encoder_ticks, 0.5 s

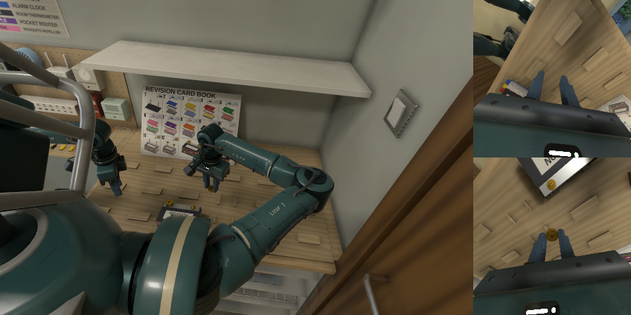R joints 86 48 -88 109 -93 90 -95, 434 -190 102, 0 0 -100, 40 91 0, 24. L joints 91 36 -90 118 -89 90 -162, 372 99 121, 0 -1 -100, 90 43 0, 32. Torso joints 348. Base. Camera -96 -286 700, 76 3 -65, 9 -99 6
3030,2591,1050,3292,994,3073,971,24,3083,2457,1026,3396,1036,3072,205,32,348,0,0,2048

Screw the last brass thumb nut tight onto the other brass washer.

3036,2542,1058,3409,1009,3091,641,16,3084,2456,1027,3395,1037,3073,205,32,347,0,0,2048
